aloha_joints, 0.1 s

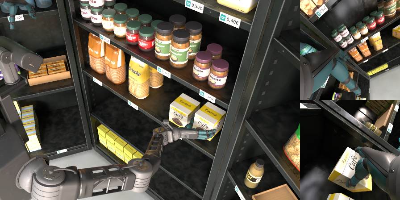R joints 67 35 -93 57 -21 -67 -151, 793 -413 1009, 100 -3 4, -3 -100 -1, 96, tips 3 10 124, 21 133 106, 3 131 110, -13 132 105. L joints 150 64 -102 93 100 -98 29, 457 369 1437, 0 0 -100, -100 0 0, 96, tips 15 12 123, 21 -106 124, 4 -106 125, -13 -107 122. Torso joints 378. Camera -176 -805 2148, 57 42 -70, 60 -80 1
[2.611, 1.112, -1.773, 1.623, 1.751, -1.714, 0.507, 1.00, 0.015, 0.012, 0.123, 0.021, -0.106, 0.124, 0.004, -0.106, 0.125, -0.013, -0.107, 0.122, 1.162, 0.604, -1.631, 0.994, -0.365, -1.166, -2.631, 1.00, 0.003, 0.010, 0.124, 0.021, 0.133, 0.106, 0.003, 0.131, 0.110, -0.013, 0.132, 0.105, 0.378]

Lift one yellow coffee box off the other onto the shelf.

[2.610, 1.112, -1.773, 1.624, 1.752, -1.713, 0.507, 1.00, 0.015, 0.012, 0.123, 0.021, -0.106, 0.124, 0.004, -0.106, 0.125, -0.013, -0.107, 0.122, 1.125, 0.554, -1.638, 0.903, -0.393, -1.145, -2.577, 0.96, 0.007, 0.037, 0.124, 0.021, 0.124, 0.113, 0.004, 0.123, 0.114, -0.013, 0.123, 0.111, 0.378]
